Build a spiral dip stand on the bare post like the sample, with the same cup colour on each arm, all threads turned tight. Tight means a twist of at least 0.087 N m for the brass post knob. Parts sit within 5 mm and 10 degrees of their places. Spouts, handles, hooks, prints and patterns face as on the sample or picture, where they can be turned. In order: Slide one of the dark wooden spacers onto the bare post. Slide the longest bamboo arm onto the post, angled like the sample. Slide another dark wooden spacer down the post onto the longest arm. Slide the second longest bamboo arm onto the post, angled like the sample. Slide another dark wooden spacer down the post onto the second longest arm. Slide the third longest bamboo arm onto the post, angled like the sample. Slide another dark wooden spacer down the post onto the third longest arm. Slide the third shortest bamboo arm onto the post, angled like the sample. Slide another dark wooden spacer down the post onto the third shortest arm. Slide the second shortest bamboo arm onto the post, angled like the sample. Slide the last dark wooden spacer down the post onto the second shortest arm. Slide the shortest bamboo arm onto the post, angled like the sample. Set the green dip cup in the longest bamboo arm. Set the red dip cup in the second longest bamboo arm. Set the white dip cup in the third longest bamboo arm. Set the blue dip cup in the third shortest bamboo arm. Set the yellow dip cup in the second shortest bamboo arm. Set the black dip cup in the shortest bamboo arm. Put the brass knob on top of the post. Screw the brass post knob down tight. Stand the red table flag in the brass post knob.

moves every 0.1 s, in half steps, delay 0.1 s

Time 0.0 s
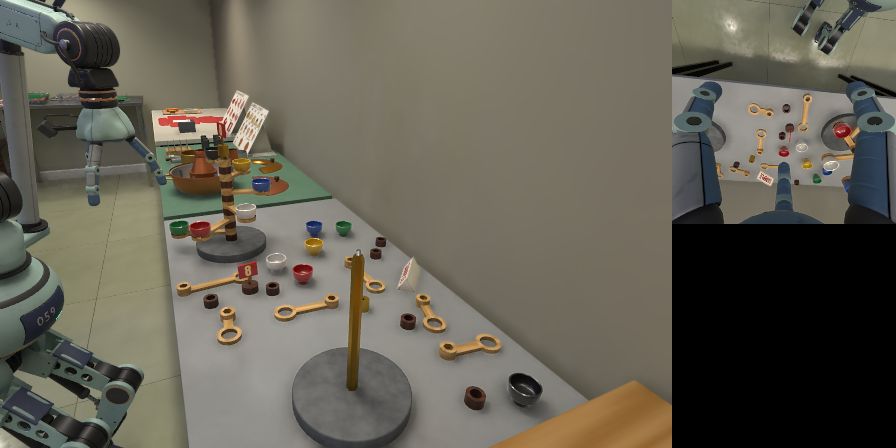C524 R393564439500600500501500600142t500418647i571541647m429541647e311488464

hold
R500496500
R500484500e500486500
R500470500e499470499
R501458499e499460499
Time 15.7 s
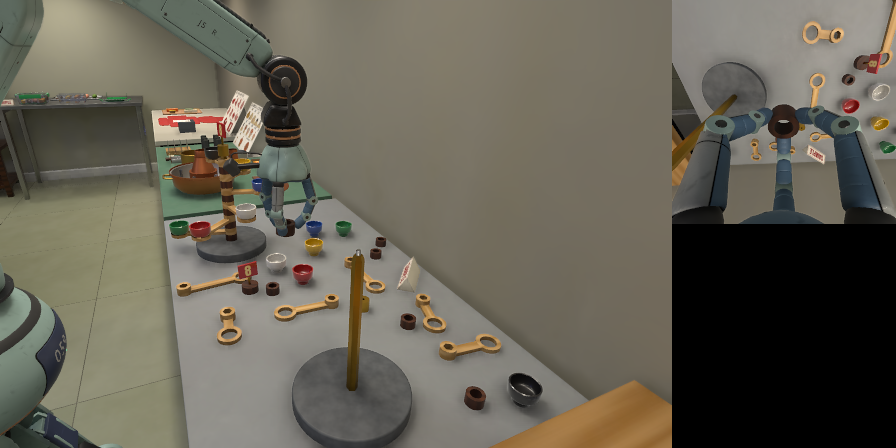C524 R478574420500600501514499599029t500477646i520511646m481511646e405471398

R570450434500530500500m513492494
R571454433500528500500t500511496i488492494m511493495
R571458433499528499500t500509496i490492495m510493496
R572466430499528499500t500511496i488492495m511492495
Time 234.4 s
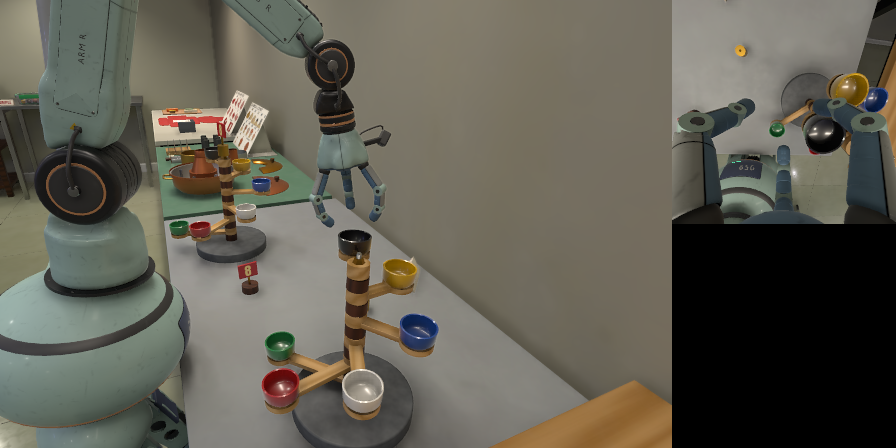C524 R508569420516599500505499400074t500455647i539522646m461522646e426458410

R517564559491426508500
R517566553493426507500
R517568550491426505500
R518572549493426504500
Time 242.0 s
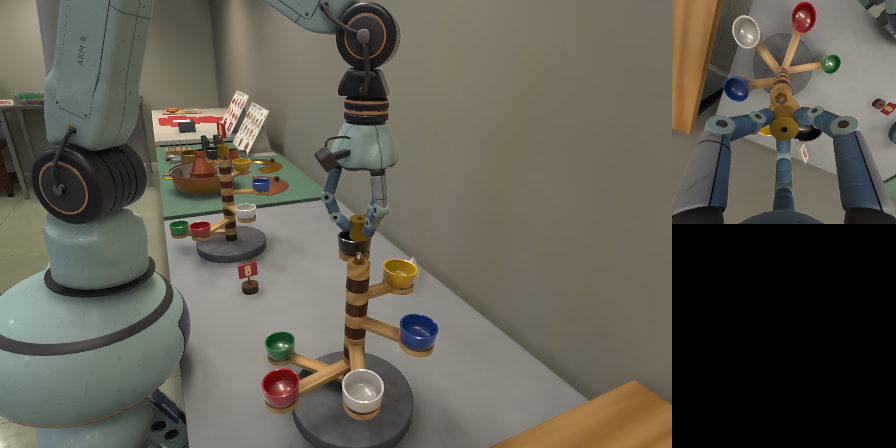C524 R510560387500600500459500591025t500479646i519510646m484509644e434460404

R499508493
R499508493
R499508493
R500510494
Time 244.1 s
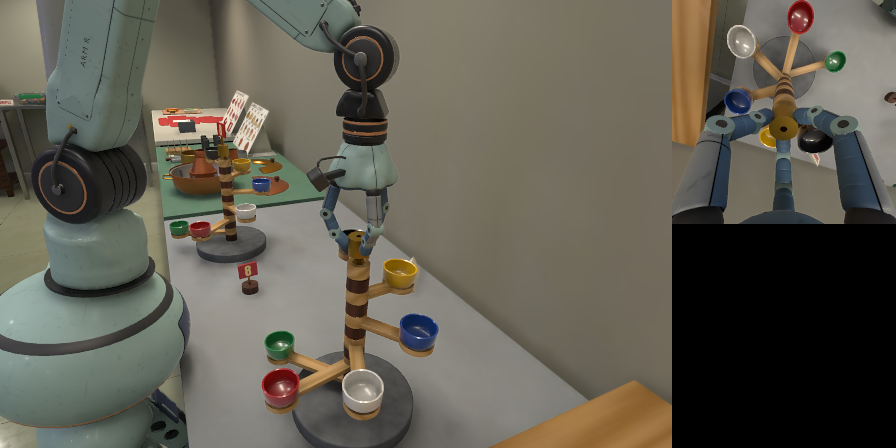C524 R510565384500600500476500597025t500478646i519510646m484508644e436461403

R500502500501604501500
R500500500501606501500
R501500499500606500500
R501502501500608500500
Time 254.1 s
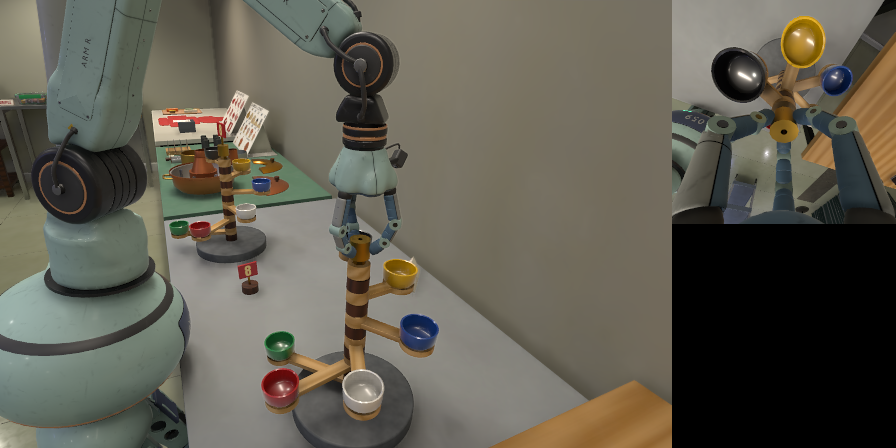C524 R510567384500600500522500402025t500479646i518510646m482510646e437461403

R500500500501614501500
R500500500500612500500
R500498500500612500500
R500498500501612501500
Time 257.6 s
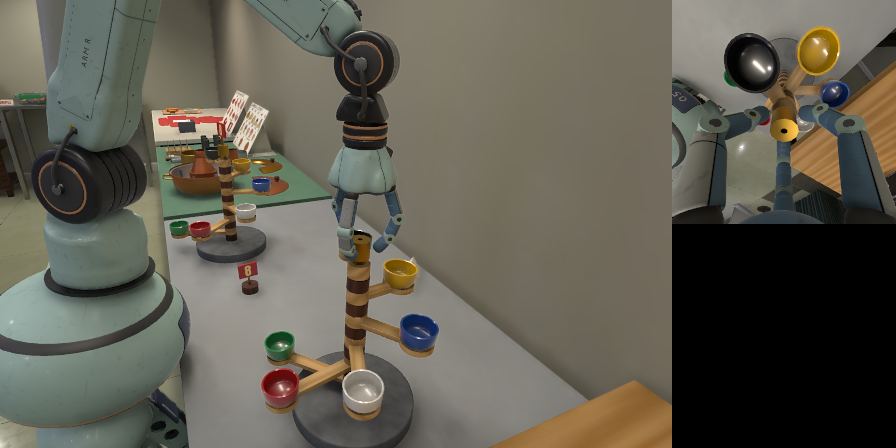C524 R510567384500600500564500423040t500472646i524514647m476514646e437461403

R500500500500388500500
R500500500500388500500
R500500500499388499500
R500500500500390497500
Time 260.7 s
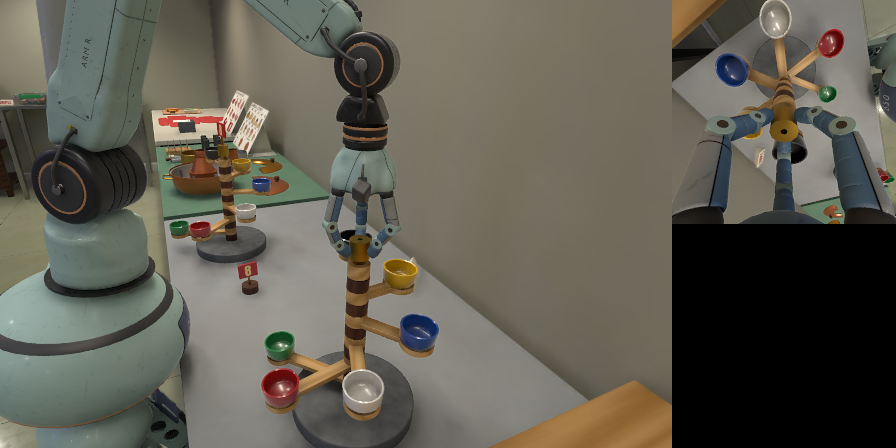C524 R510567384500600501422500563029t500478647i520511648m481511647e437461402

R500500500500610503500t500510495i485492492m513492493
R501500499500612500500t500511495i484491491m514492492
R501500499500612500500i483491491
R500500500501610501500
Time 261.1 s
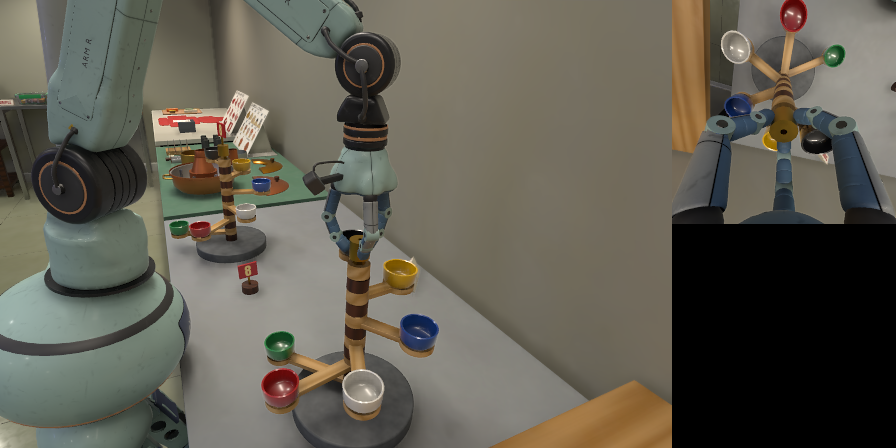C524 R510567384500600500491500600025t500479645i518510647m482510646e437461403

R500500500501612501500m513491493
R500498500499612501500
R500498500499614501500
R501500499501612501500
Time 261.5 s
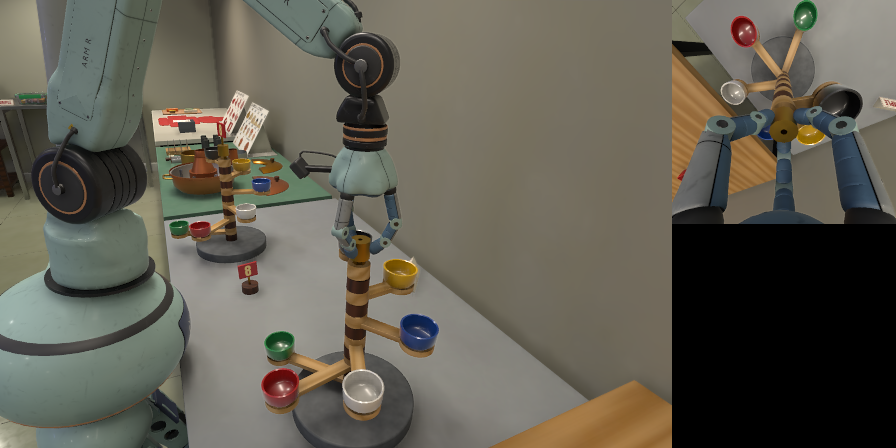C524 R510567384500600500567500574025t500479645i518511647m482510646e437461403

R501500499501614501500
R500498500500612500500
R500498500500612500500
R499498499500612500500
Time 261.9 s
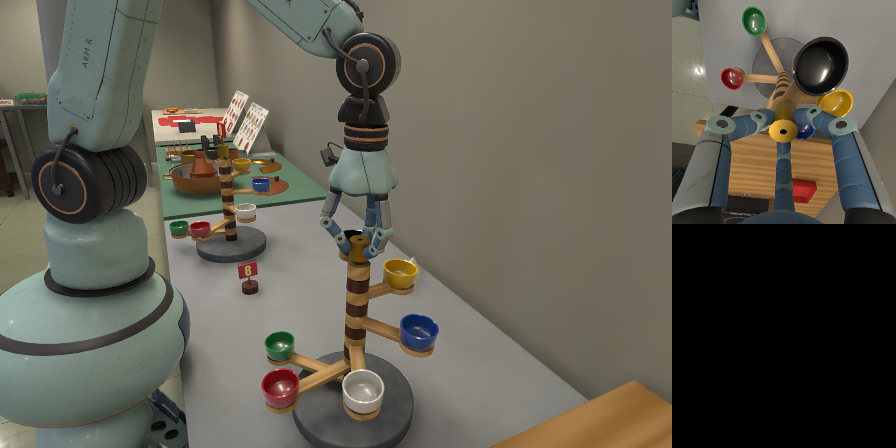C524 R510567384500600500600500499025t500479646i518510647m482510645e438461403

R499498499501612501500
R500498500501612501500
R500498500500612500500
R500498500500612500500
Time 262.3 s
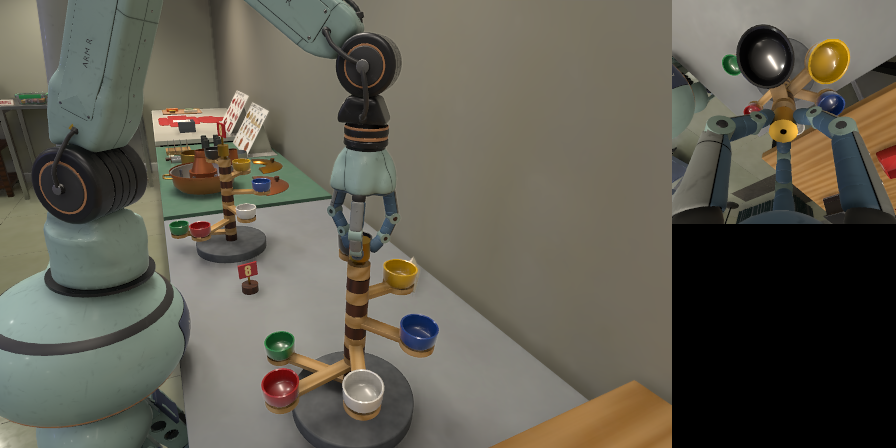C524 R510567384499600501566501425025t500479646i518510647m482510645e438461402

R500498500500610500500
R500498500500612500500
R499498501500612500500
R499498501500612500500
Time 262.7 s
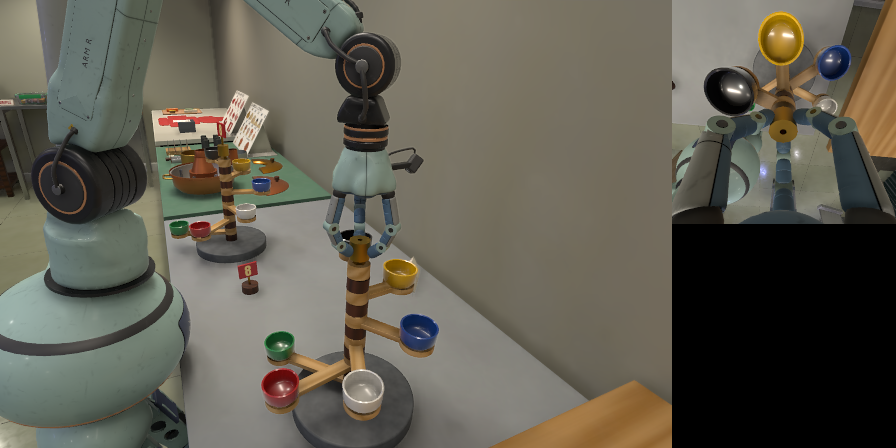C524 R510567384500600500489500401025t500479646i518510647m482510646e438461402

R500498500501614501500
R500498500501612501500
R501498501499612501500
R501498501499610501500i485490491m514493493
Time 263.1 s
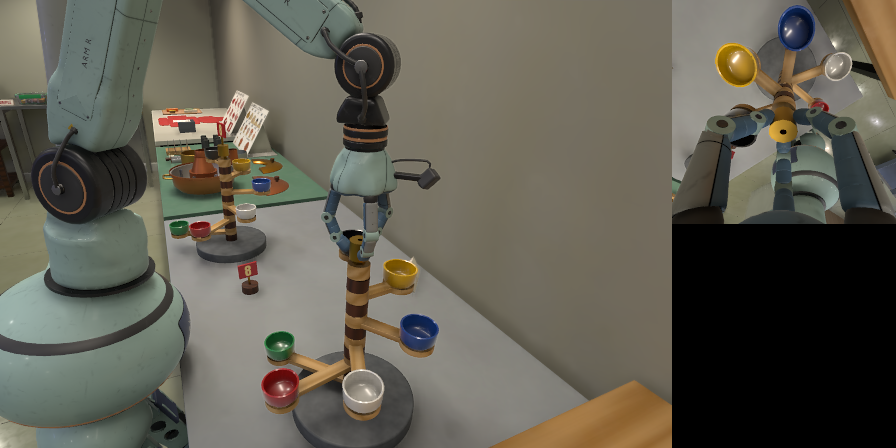C524 R510567384500600501419500441025t500479646i518510647m482510646e438461402

R501498501500588500500
R500498500500560500500
R500498500500532500500
Rt500508497i486492493m511493495
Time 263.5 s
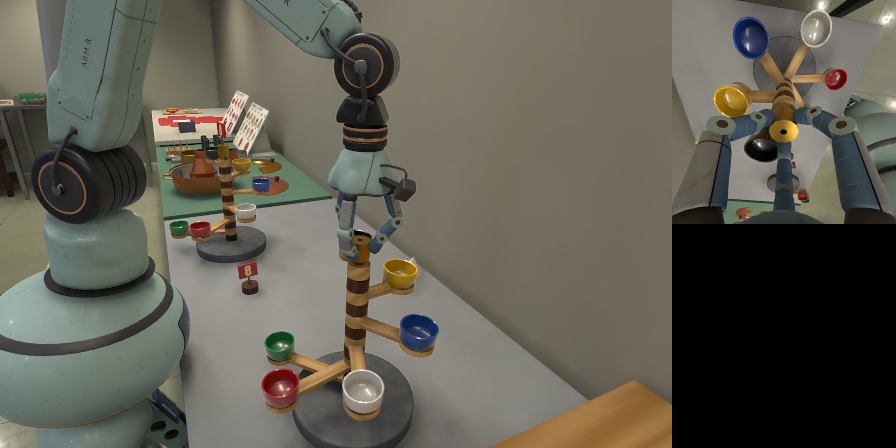C524 R510567384500600500400500502025t500479646i518510647m482511646e437461402

Rt500506497i488493494m508494496
hold
Rt500505498i491495496m507496497
Rt500502500i497498499m503499499
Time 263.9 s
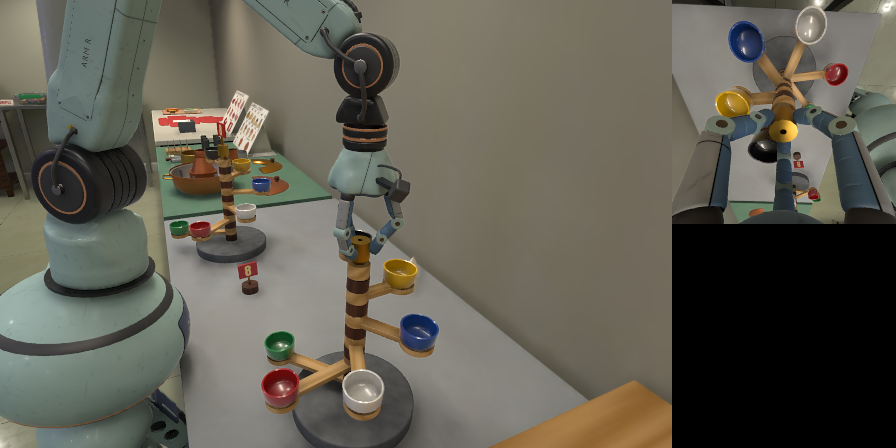C524 R510567384500600501400500507027t500478646i519511647m481511646e437461402

Rt500499500i501500500m499501500
Rt500497500i503501500m498502500
R500500500500496500500t500495500i504502500m496502500
R500500500500474500500t500497500
R500500500500446500500t500498500i503502500
R500500500500420500500t500499500m498501500
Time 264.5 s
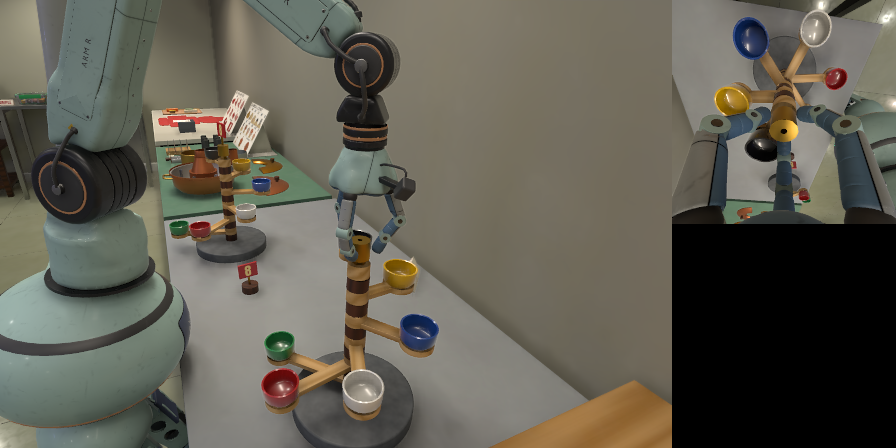C524 R510567384500600501400500493036t500474646i523513647m478513646e437461402

R500500500500402500500t500498500
R500500500499394499500
R500500500499392499500
R500500500500392500500
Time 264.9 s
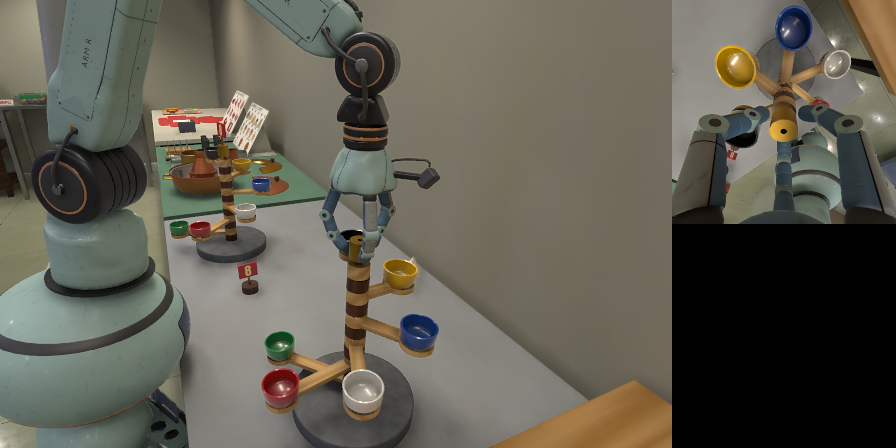C524 R510567384500600500430500429039t500472646i524513647m477514646e437461403

R500500500500392500500t500500501
R500500500501394499500
R500500500501392499500m499500500
R500500500500392500500
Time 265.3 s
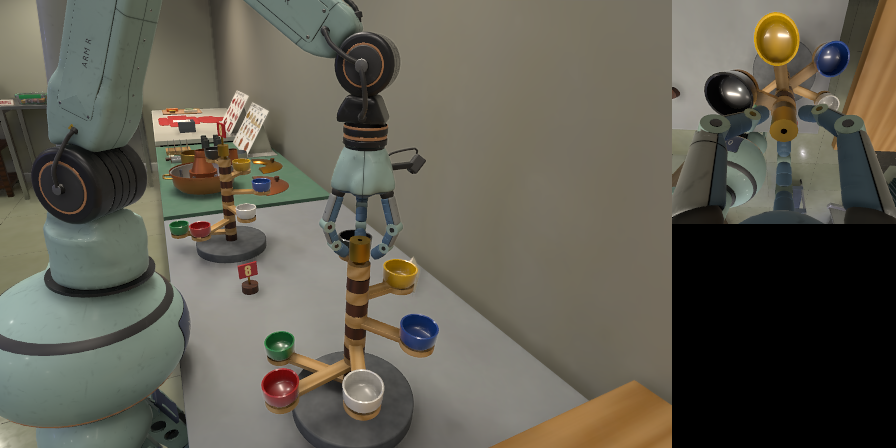C524 R510567384500600500502500400039t500472647i524514647m476514646e437461403

R500502500500392500500
R500502500500392500500
R500500500499392499500
R500500500499392499500
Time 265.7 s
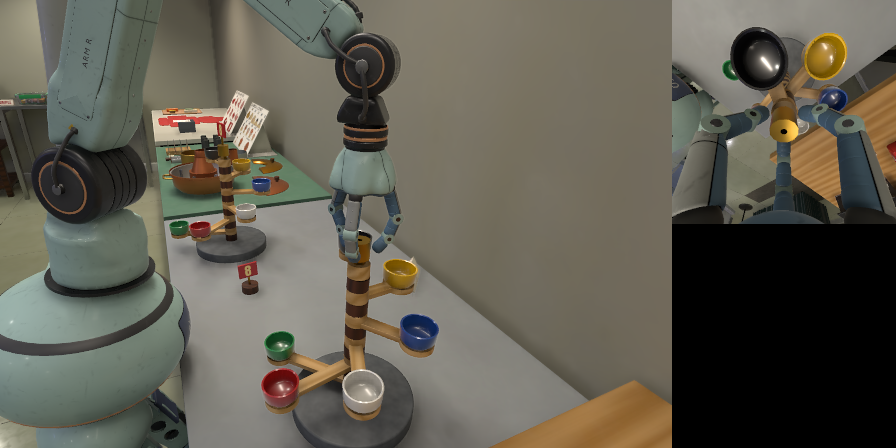C524 R510567384500600500574500433040t500472647i524514647m476514646e438461402

R500500500500394500500
R500500500500392500500
R500500500500392500500
R500500500500392500500
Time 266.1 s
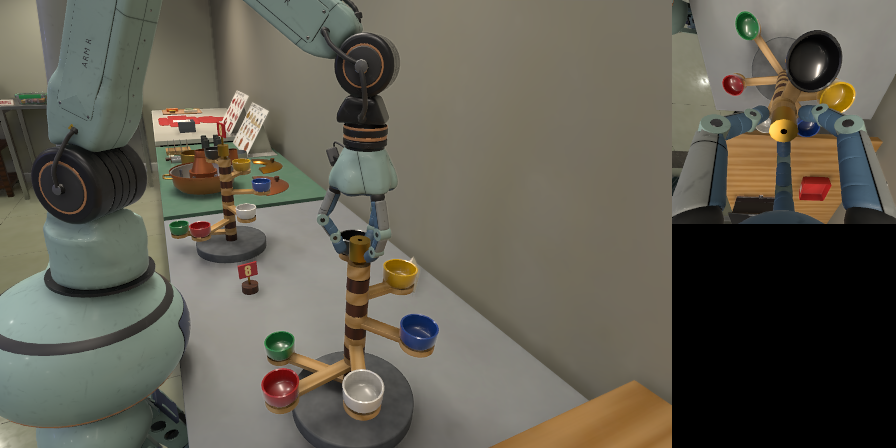C524 R510567384500600500600500507040t500472647i524514647m476514646e437461403

R500500500500392500500
R500500500500394500500
R500500500500396500500
R500500500499410499500
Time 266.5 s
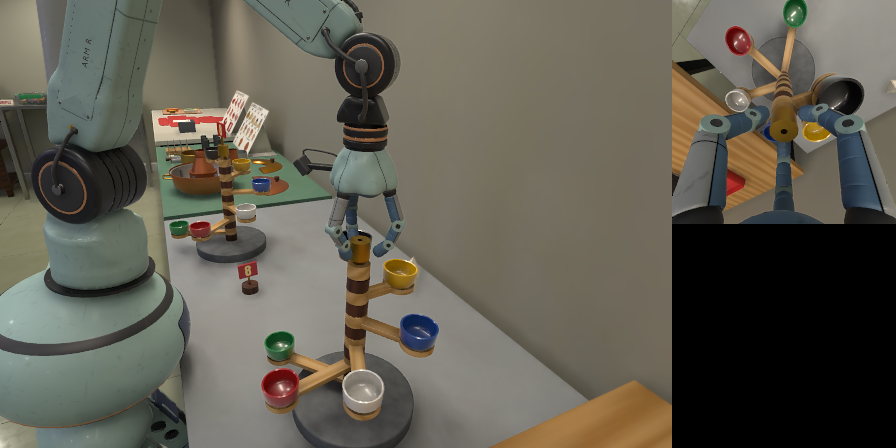C524 R510567384500600500565500576040t500472647i524514647m476514646e438461402

R500500500499432499500
R500500500500460500500
hold
hold
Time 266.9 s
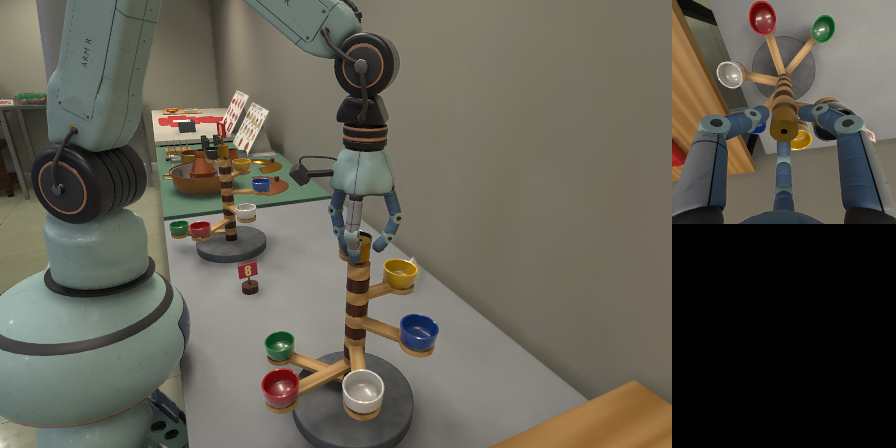C524 R510567384500600500527500596040t500472647i524514647m476514646e437461403

hold
Rt500506500i495497500m504498501
R500500500500502500500
Rt500506499i494497499m504498500
R500500500500506500500t500504500i495498500m505497500
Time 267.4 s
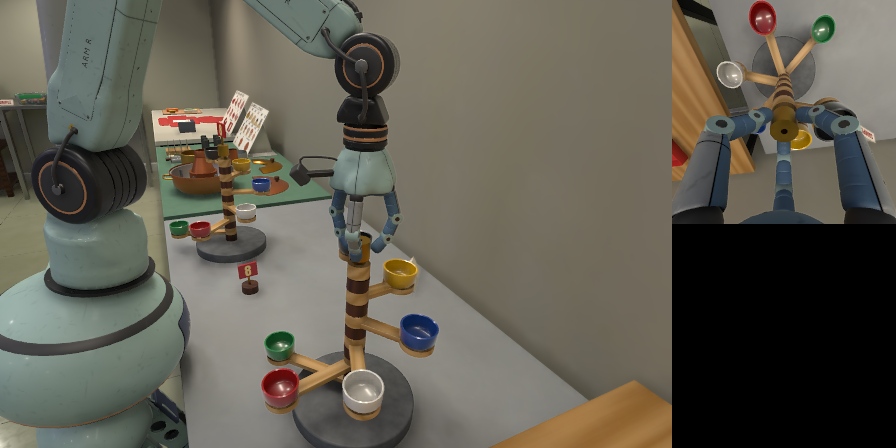C524 R510567384500600500528500596031t500477647i520511647m478512647e437461403

R500500500500528500500t500504499i495498498m505498498
R500500500500556500500t500507497i491495496m508496496
R500500500500582500500t500509496i488493494m511494495
R500500500500602500500t500510495i487493493m512493494
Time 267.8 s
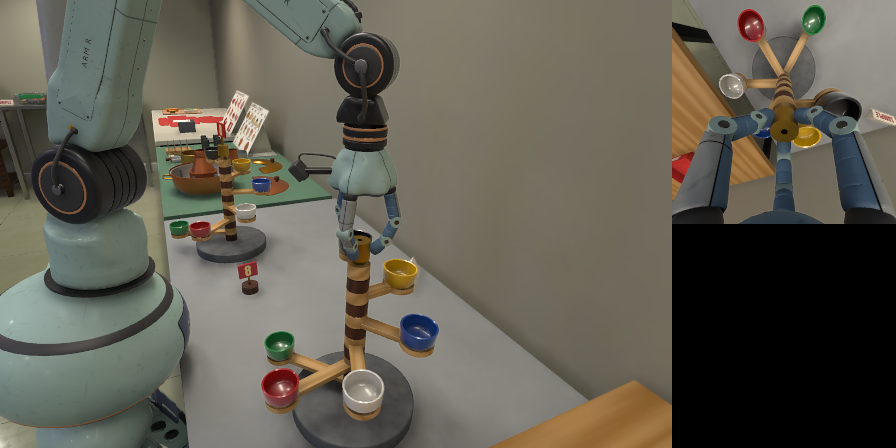C524 R510567384500600500554500584027t500479647i519511647m481511646e437461403

R500500500500612500500t500510495i486492492m513492493
R501500501500612500500t500511495i484492492m514491492
R500500500500612500500t500512495i484491492m515491492
R500500500500608500500
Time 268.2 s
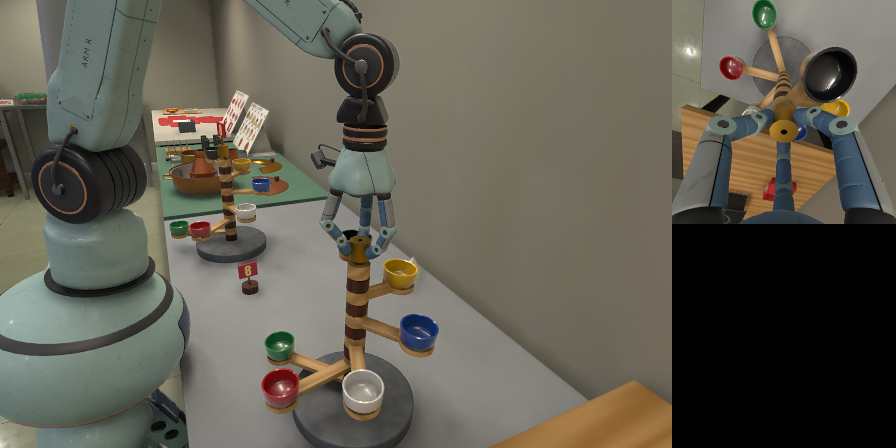C524 R510567384500600500598500518026t500480646i518510646m481510646e437461403

R500500500500588500500m515492492
R501500499500564500500
R501500499500554500500
R500500500500552500500t500510496i487493494m513493494
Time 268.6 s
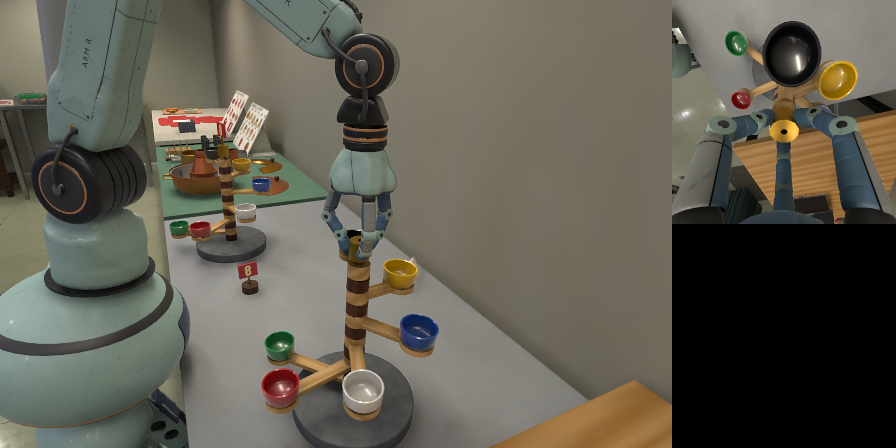C524 R510567384500600500591500459025t500480646i518510646m481510646e438461403

R500500500500552500500t500509497i488494495m511494495
R500500500500550500500t500508497i489495495m510495495
R500500500500550500500
R500500500500550500500i489494495
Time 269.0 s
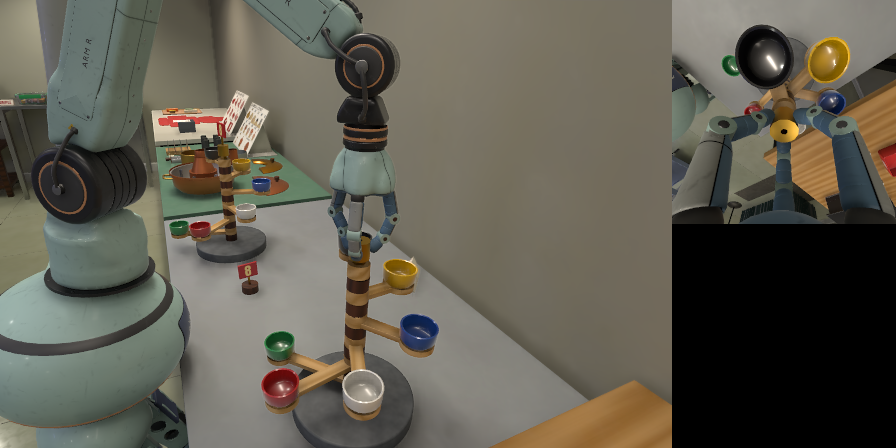C524 R510567384500600500569500428026t500479646i518510646m481510646e438461403

R500500500500552500500
R500500500500552500500
R500500500500550500500
R500500500500550500500
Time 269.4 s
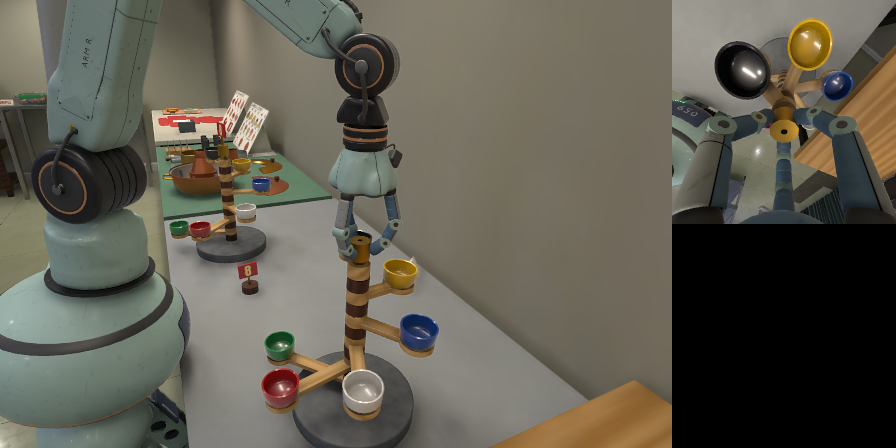C524 R510567384500600500537500407026t500479646i518510646m481511646e438461403

R500500500500550500500
R500500500500550500500
R500500500499552501500
R500500500499552501500
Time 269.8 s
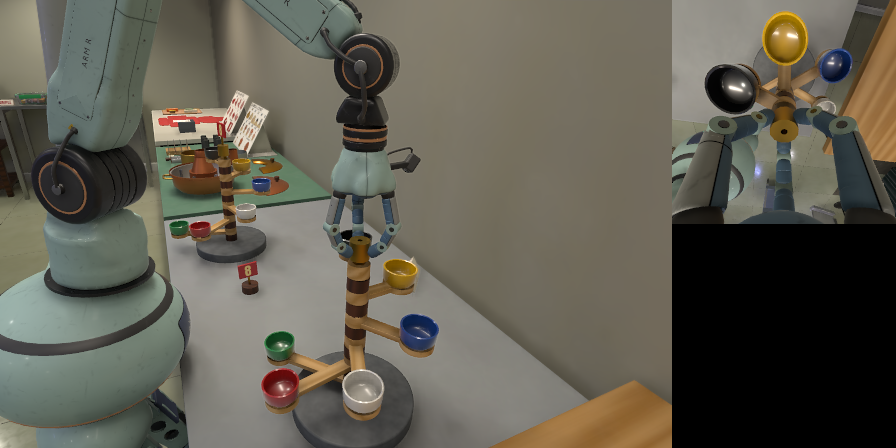C524 R510567384500600500500500400026t500479646i518510646m481511646e437461403

R500500500500552500500
R500500500500550500500
R500500500500550500500
R500500500500550500500
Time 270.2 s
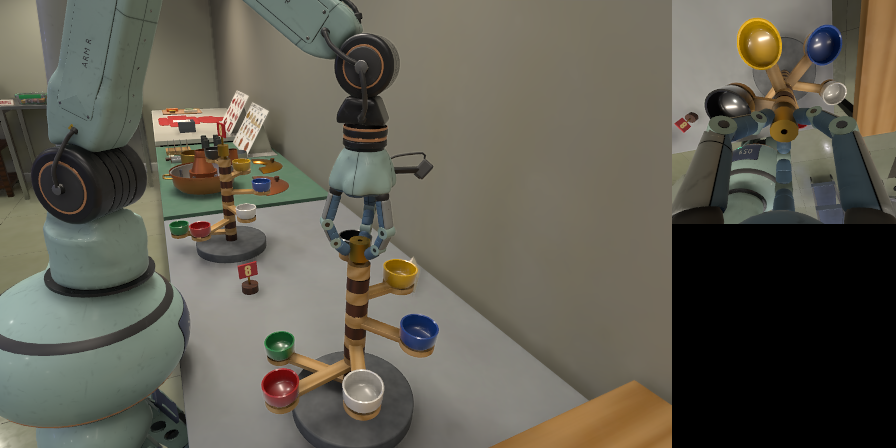C524 R510568384500600500462500407026t500479646i518510646m481511646e438461403

R500498500500552500500
R500500500500552500500
R500500500500552500500
R500498500500550500500
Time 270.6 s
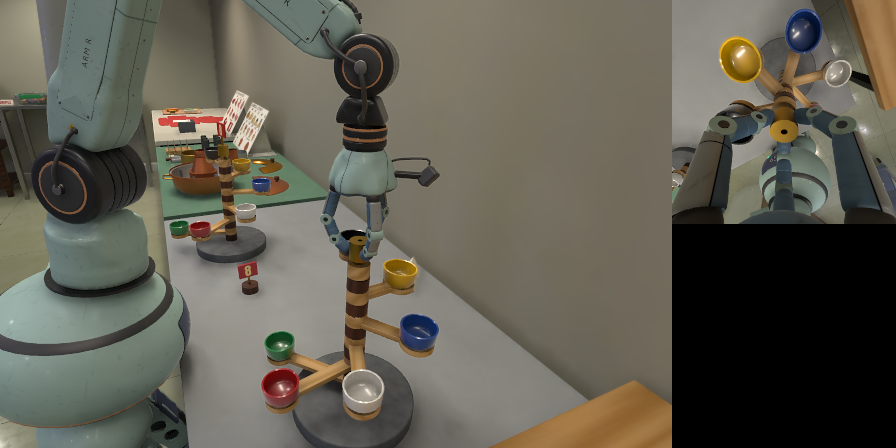C524 R510568384500600500430500429026t500480646i518510646m481511646e437461403

R500500500501550501500
R500500500501550501500
R500498500499552501500
R500498500499550501500
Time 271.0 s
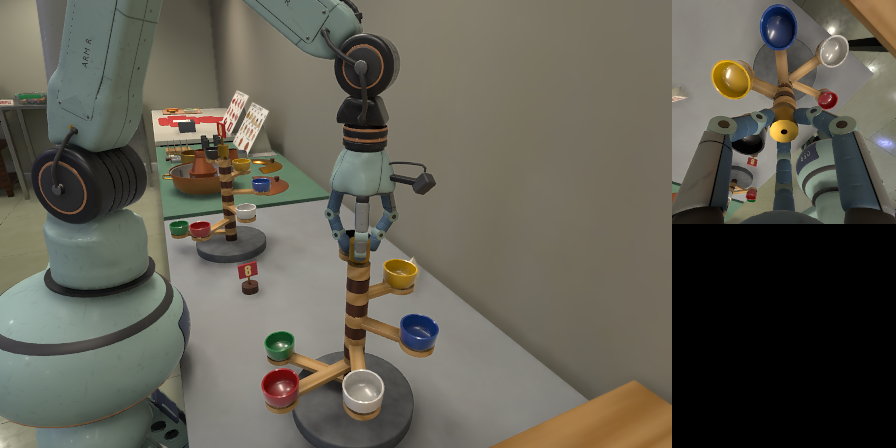C524 R510568384500600500409500460026t500480646i518510646m481511646e438461402

R500500500500550500500
R500500500500550500500
R500498500500542500500
R500500500500530500500
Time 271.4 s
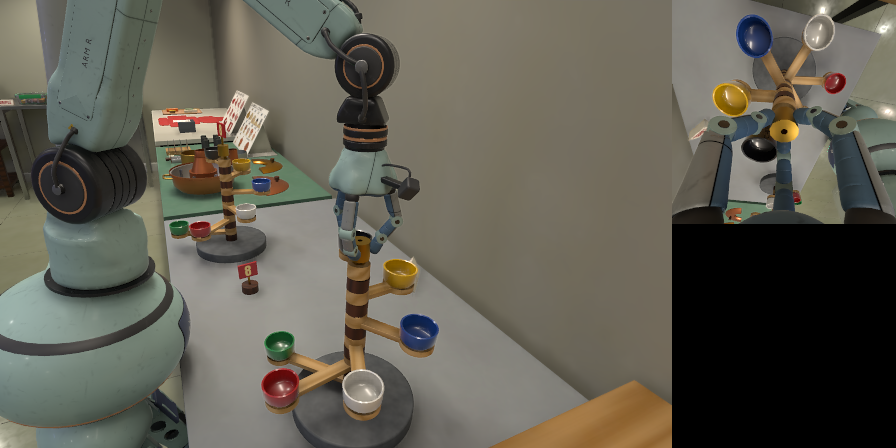C524 R510568384500600500400500496026t500480646i518510646m481511646e438461403

R500500500500516500500
hold
hold
Rt500506497i492496496m508495496
R500498500501502501500t500502499i497499499m503498499
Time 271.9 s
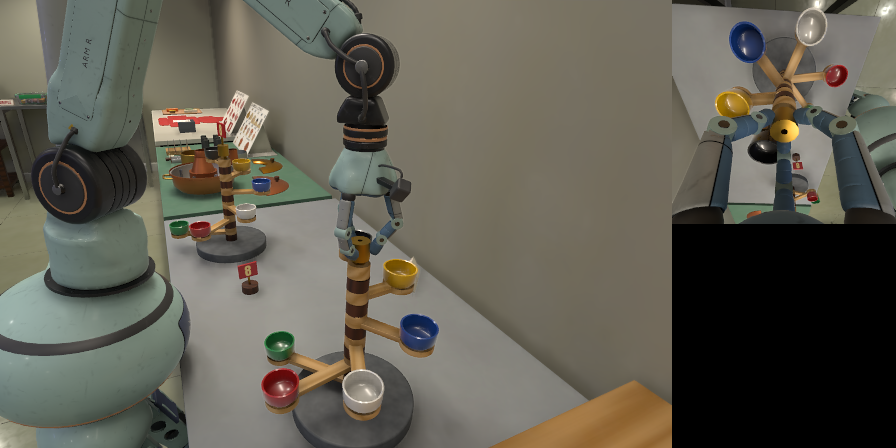C524 R510568384500600499400500506026t500480646i518510646m481511646e437461403

Rt500499500i501500500m499501500
R500500500500496500500t500497500i503501500m497502500
R500500500500474500500t500495500i504502500m496503500
R500500500500450500500t500494500i505503500m495503500
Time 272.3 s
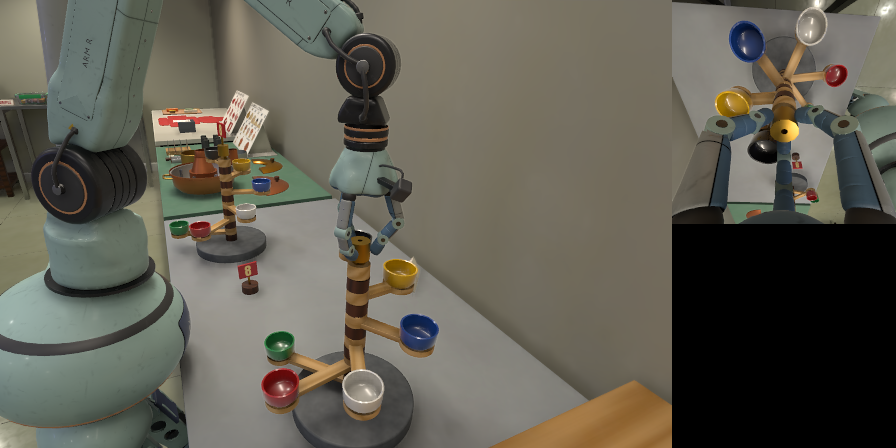C524 R510567384500600500400500503031t500477646i521511646m479512646e438461403

R500500500501426499500i503503500m497501500
R500500500501408499500t500498500
R499500499500402500500
R500500500500402500500
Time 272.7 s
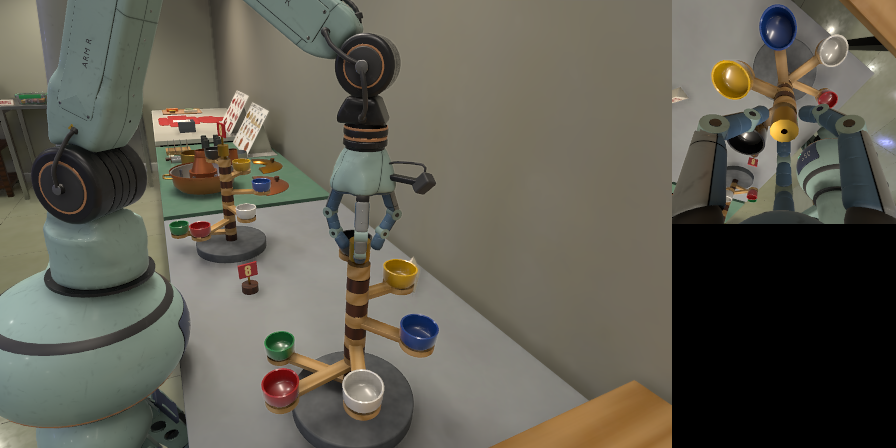C524 R510567384500600500415500448040t500472646i524514646m475514646e438461402

R500502500500402500500
R500502500501402499500
R500500500501400499500
R500500500500400500500
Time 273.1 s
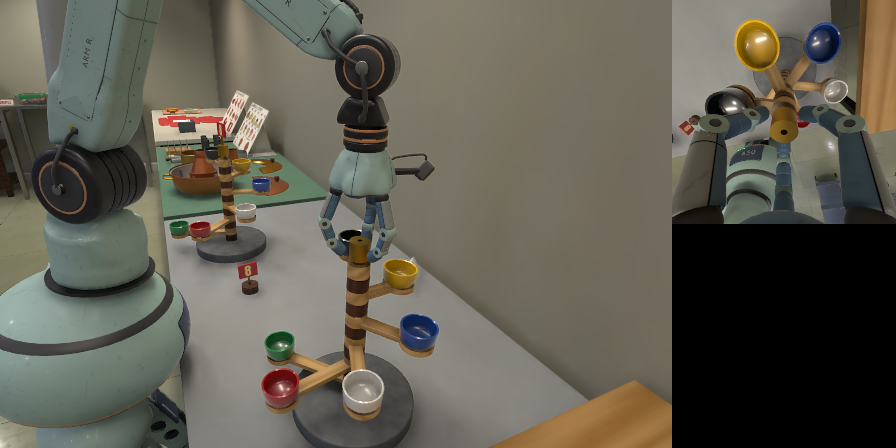C524 R510568384500600501472500404040t500472646i524514646m475514646e438461402

R500500500499402499500
R500500500501404499500
R500500500500416500500
R500500500500436500500
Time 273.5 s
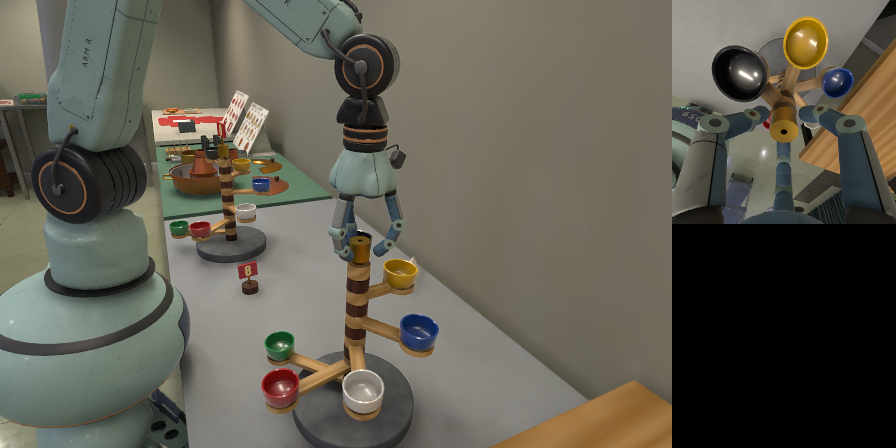C524 R510568384500600501542501409040t500472646i524514646m475514646e438461402

R500500500500464500500
hold
hold
hold
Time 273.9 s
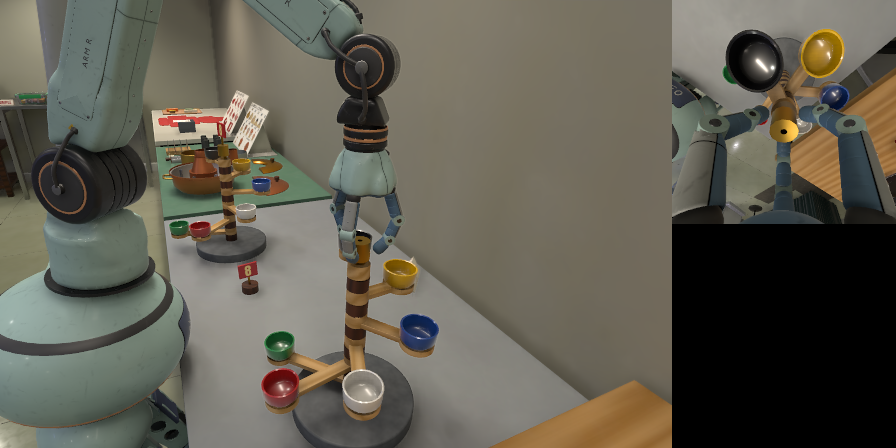C524 R510568384500600500561500421040t500472646i524514646m475514646e438461402

hold
R500502500
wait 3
Rt500505500i496497500m504498500
hold
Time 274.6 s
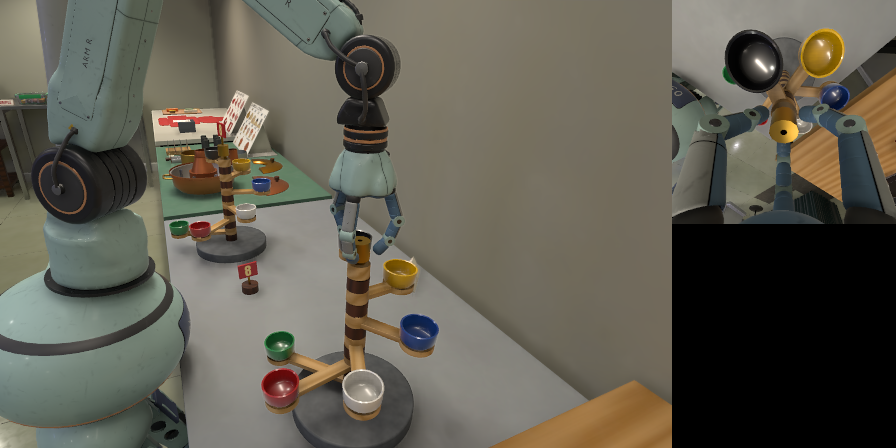C524 R510568384500600500561500421040t500472646i524514646m475514646e438461402

R500500500500502500500t500505500m504498500
R500500500500506500500t500505500i496498500m504498500
R500500500500522500500t500502500i496498500m504498500
R500500500500540500500t500501500i499500500m501500500
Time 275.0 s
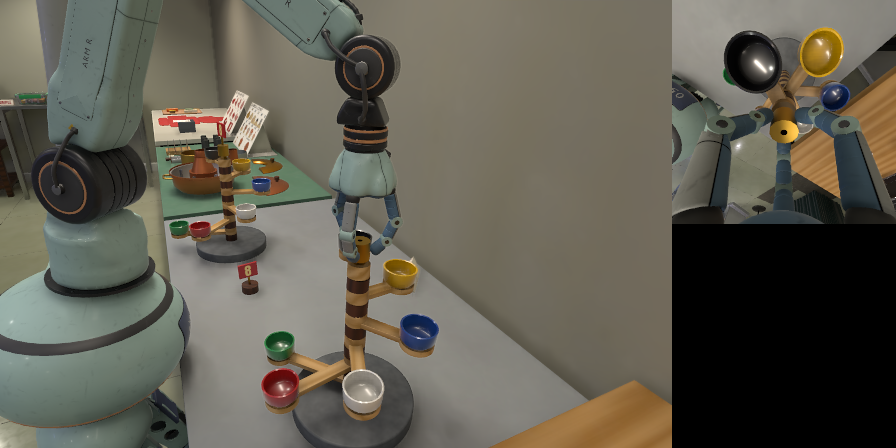C524 R510568384500600500558500419029t500478647i520511647m480511647e438461402

R500500500500550500500t500505498i493496497m506496497
R500500500500552500500t500511495i487493493m512493493
R500500500500552500500t500514494i483491491m515490492
R500500500500550500500t500513494i484492492
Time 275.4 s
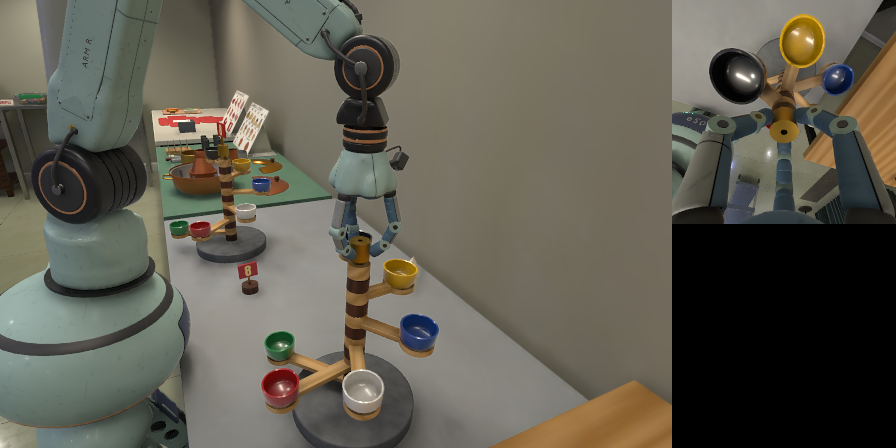C524 R510568384500600500525500403026t500479646i519510646m482511646e438461402

R500500500500550500500m513491493
R501500499500552500500
R501500499501552501500i484494492
R501500499501550501500m511489493
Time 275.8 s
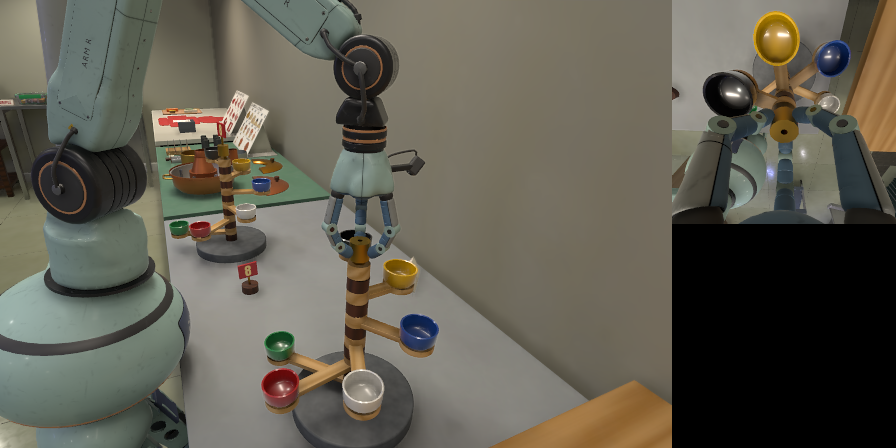C524 R510568384500600500487500401026t500479646i520508646m484512645e438461402

R503500500500538500500i482497493m509487494
R500500500500486500500
Ri480500493m507484494
hold
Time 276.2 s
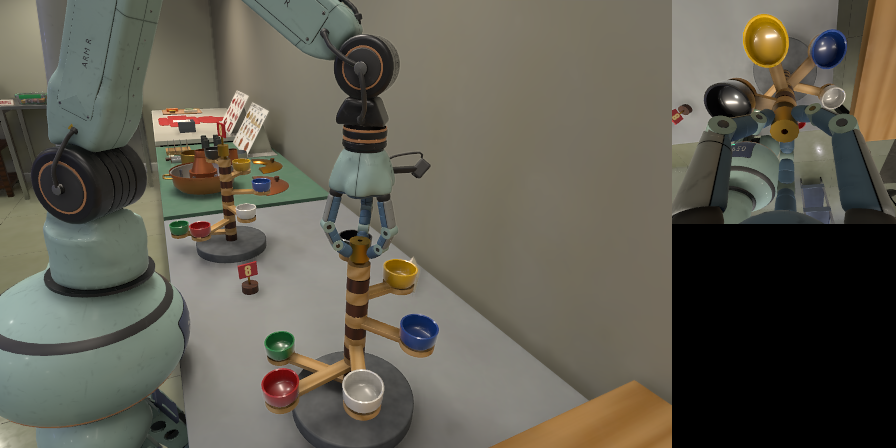C524 R510568384500600501479501402025t500480646i520507646m484513645e438461402

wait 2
Rt500507497i489498496m507492496
R500502500500502500500t500501500i498500500m501498500
Rt500498500i501501500m498501500
R500502500500502500500t500497500i503502500m496501500
R500502500500510500500t500493500i506505500m492503500
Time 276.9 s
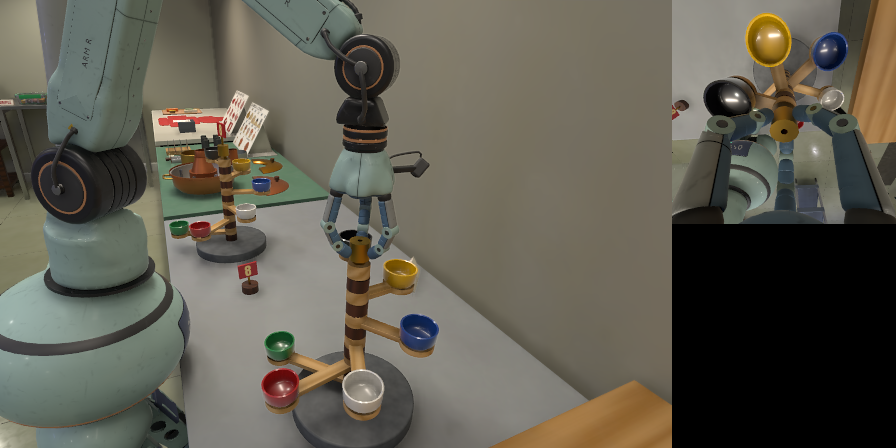C524 R510568384500600501480500402029t500477646i522508646m483514646e438461402

R500502500500524500500t500487500i510509500m487505501
R500502500500542500500t500490500i508508500m490503501
R500502500500558500500i504505500
R500502500500566500500
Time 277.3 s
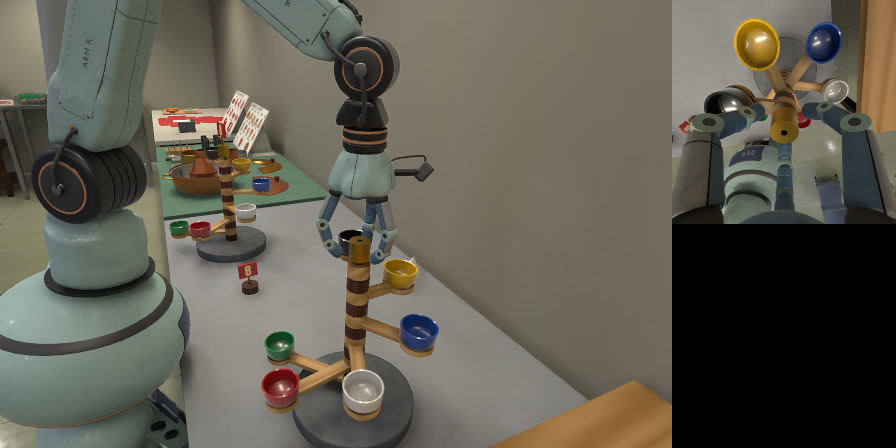C524 R510568384500600501458500409052t500466646i530516646m471517646e438461402

R500504500500568500500
R500504500500560500500
R500508500500550500500
R500518500500532500500
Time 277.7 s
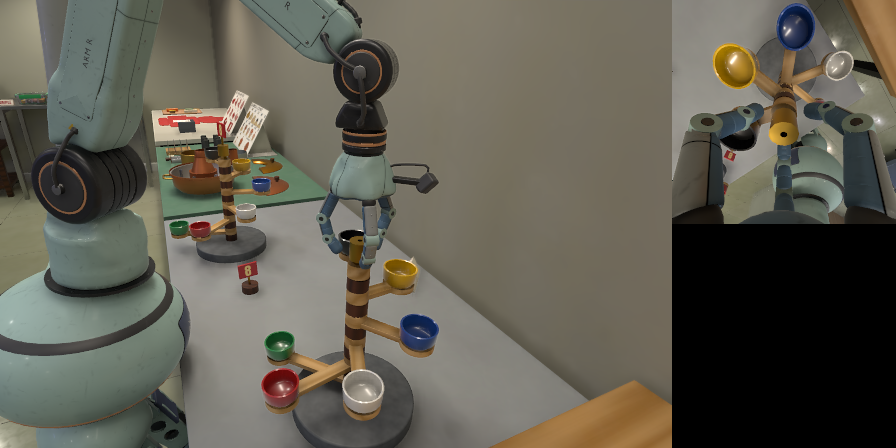C524 R510569384500600500421500438053t500465646i530517646m470517647e438461402

R500526500499516501500
R500526500
R501520499
R500510500
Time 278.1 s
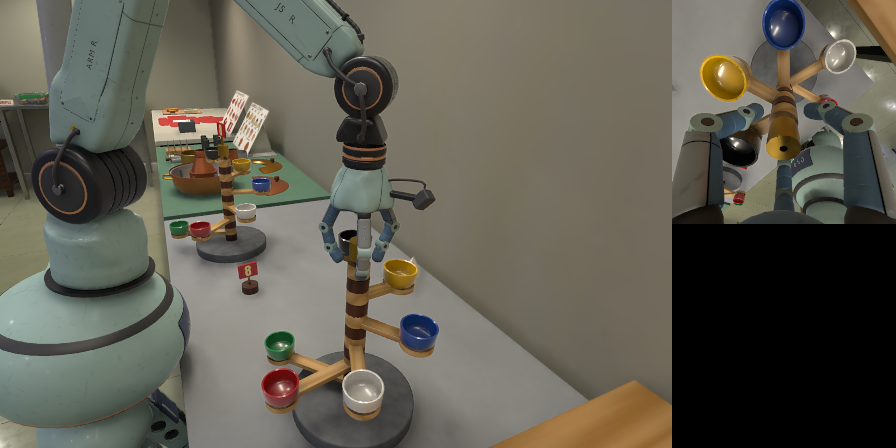C524 R510574384500600500415500448053t500465646i530517646m470517647e440462402

hold
hold
R500500500
Rt500505500i495498500m505497500
Rt500511500i490495500m510494500
